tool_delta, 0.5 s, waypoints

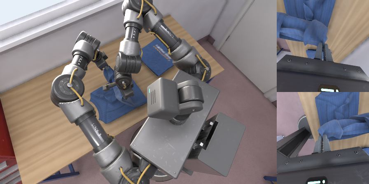R -87 778 330, -6 100 -4, -52 0 85, 4. L -202 780 515, 22 96 14, -53 0 85, 6. Base. Camera 1021, -2 91 41, 100 2 0

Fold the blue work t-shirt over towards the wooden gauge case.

R537501544500491500496 L549501529500490500498 B500500500
